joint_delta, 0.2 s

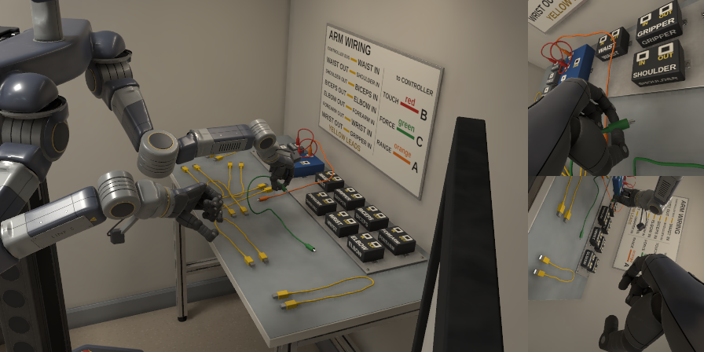R joints 96 58 -84 122 90 -51 -97, 461 -238 1052, 85 0 -53, 0 100 0, 23, tips 16 20 106, 16 74 107, 7 43 74, -10 40 66, -22 39 60. L joints -44 66 90 80 -87 -54 29, 554 294 882, -6 4 -100, -51 -86 0, 1, tips 18 -34 106, 19 -56 108, 6 -45 62, -10 -43 56, -22 -42 51. Torso joints 602. Base. Camera 617 -1198 1637, -7 90 -43, 99 9 3

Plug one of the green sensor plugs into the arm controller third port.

R502500500501500500500501t500500500i500500500m500500499r500500500l500500500 L499500500501500500499499t500493496i501509495m500500501r500500500l501500500 B505486546
